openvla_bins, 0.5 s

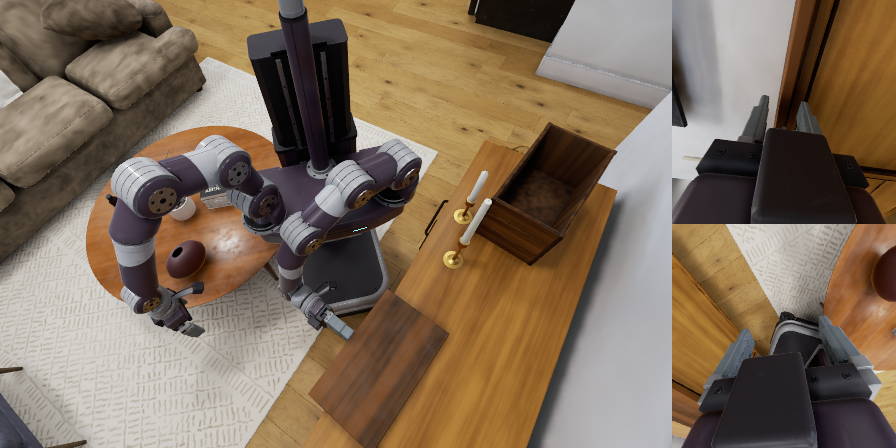R -408 261 920, 8 47 88, -65 -65 40, 94. L 35 309 923, 77 51 -37, 10 48 87, 42. Camera 974, -9 -47 -88

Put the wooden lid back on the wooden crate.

128 128 128 128 128 128 255 138 135 124 128 128 128 114
